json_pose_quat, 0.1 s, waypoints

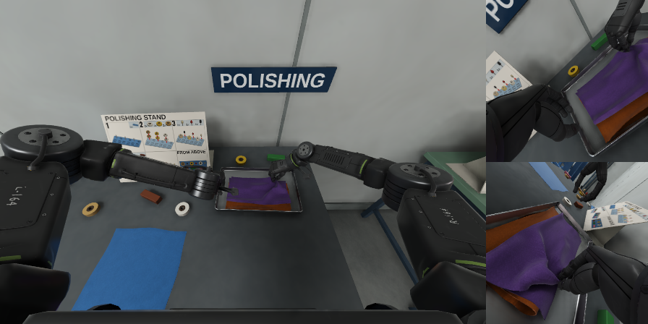R 565 -145 31, 8 1 -100, 4 100 2, 0, tips 11 32 105, 19 42 105, 2 41 106, -11 38 102, -23 39 92. L 467 82 103, 0 -1 -100, -100 4 0, 20, tips 13 -23 104, 18 -56 105, 4 -56 105, -11 -56 102, -23 -58 92. Base. Head 0 48. Camera 134 0 628, 67 0 -75, 0 -100 0
{"right": {"position": [0.565, -0.145, 0.031], "rotation": [0.042, 0.020, 0.999, 0.008], "gripper": 0.000, "thumb": [0.011, 0.032, 0.105], "index": [0.019, 0.042, 0.105], "middle": [0.002, 0.041, 0.106], "ring": [-0.011, 0.038, 0.102], "little": [-0.023, 0.039, 0.092]}, "left": {"position": [0.467, 0.082, 0.103], "rotation": [0.003, 0.694, -0.720, 0.002], "gripper": 0.020, "thumb": [0.013, -0.023, 0.104], "index": [0.018, -0.056, 0.105], "middle": [0.004, -0.056, 0.105], "ring": [-0.011, -0.056, 0.102], "little": [-0.023, -0.058, 0.092]}, "base": [0.000, 0.000, 0.000], "head": [-0.001, 0.838]}

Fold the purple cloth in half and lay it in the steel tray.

{"right": {"position": [0.561, -0.146, 0.043], "rotation": [0.042, 0.022, 0.999, 0.009], "thumb": [0.014, 0.049, 0.100], "index": [0.017, 0.034, 0.102], "middle": [0.003, 0.036, 0.104]}, "left": {"position": [0.466, 0.082, 0.103], "rotation": [-0.002, 0.694, -0.720, 0.005], "gripper": 0.021, "middle": [0.004, -0.055, 0.105]}, "head": [-0.010, 0.837]}
